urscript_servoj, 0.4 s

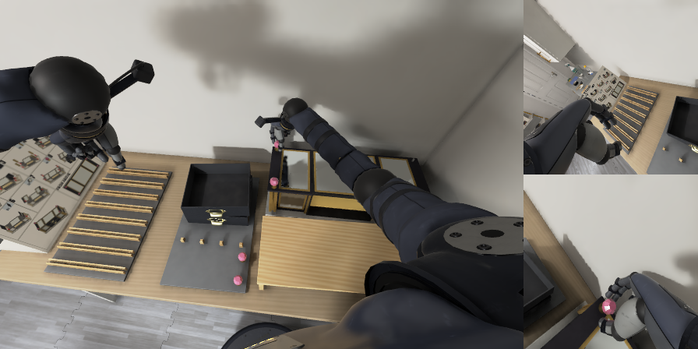R joints 39 29 -25 62 28 -64 17, 662 -358 202, -11 1 -99, 98 -17 -11, 37, tips 15 21 124, 23 73 125, 6 73 125, -10 41 63, -21 39 57. L joints 99 28 -92 110 63 -103 107, 530 100 475, 0 0 -100, -87 -50 0, 29, tips 15 -25 124, 24 -68 125, 7 -69 125, -10 -40 66, -21 -39 60. Torso joints 922. Base. Head -25 52. Camera 118 -33 826, 56 -26 -79, -43 -90 0
servoj([0.6861, 0.5055, -0.4369, 1.0884, 0.4961, -1.1149, 0.3031]) # right
rq_move(157) # right
set_thumb([0.015, 0.021, 0.124]) # right
set_index([0.023, 0.073, 0.125]) # right
set_middle([0.006, 0.073, 0.125]) # right
set_ring([-0.010, 0.041, 0.063]) # right
set_little([-0.021, 0.039, 0.057]) # right
servoj([1.7286, 0.4945, -1.6006, 1.9157, 1.1082, -1.7922, 1.8736]) # left
rq_move(179) # left
set_thumb([0.015, -0.025, 0.124]) # left
set_index([0.024, -0.068, 0.125]) # left
set_middle([0.007, -0.069, 0.125]) # left
set_ring([-0.010, -0.040, 0.066]) # left
set_little([-0.021, -0.039, 0.060]) # left
set_torso([0.922])
set_base([0.000, 0.000, 0.0000])
set_head([-0.4425, 0.9069])

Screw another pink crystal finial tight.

servoj([0.8401, 0.5278, -0.4895, 0.7777, 1.0697, -1.1021, -0.7665]) # right
set_index([0.024, 0.072, 0.125]) # right
set_middle([0.007, 0.073, 0.125]) # right
set_ring([-0.010, 0.041, 0.066]) # right
set_little([-0.021, 0.039, 0.059]) # right
servoj([1.7273, 0.4948, -1.6019, 1.9147, 1.1064, -1.7908, 1.8730]) # left
rq_move(178) # left
set_index([0.023, -0.068, 0.125]) # left
set_middle([0.006, -0.068, 0.125]) # left
set_ring([-0.010, -0.040, 0.065]) # left
set_base([0.000, 0.000, 0.0003])
